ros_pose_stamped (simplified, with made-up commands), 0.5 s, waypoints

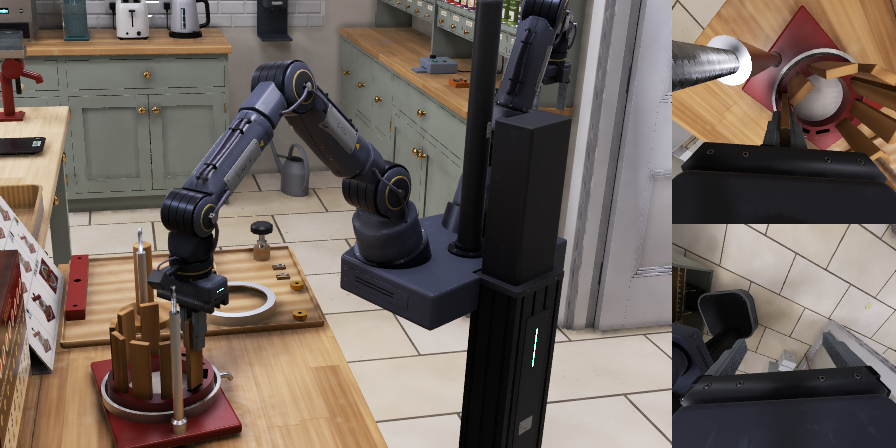R 182 -566 1167, 0 0 -100, 0 -100 0, 110. L -30 710 1002, 0 0 -100, 96 28 0, 9. Base. Camera -1118 1427 1704, 68 -64 -36, -68 -73 3
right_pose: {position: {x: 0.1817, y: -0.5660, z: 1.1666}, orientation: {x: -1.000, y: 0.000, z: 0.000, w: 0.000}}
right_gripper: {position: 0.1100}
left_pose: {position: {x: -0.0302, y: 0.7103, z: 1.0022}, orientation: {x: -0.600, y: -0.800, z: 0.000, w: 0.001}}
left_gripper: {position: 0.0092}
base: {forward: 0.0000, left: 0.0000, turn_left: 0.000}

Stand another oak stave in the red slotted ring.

right_pose: {position: {x: 0.1815, y: -0.5660, z: 1.1666}, orientation: {x: -1.000, y: 0.000, z: 0.001, w: 0.001}}
left_pose: {position: {x: -0.0289, y: 0.7105, z: 0.9958}, orientation: {x: -0.599, y: -0.800, z: -0.001, w: 0.003}}
left_gripper: {position: 0.0000}
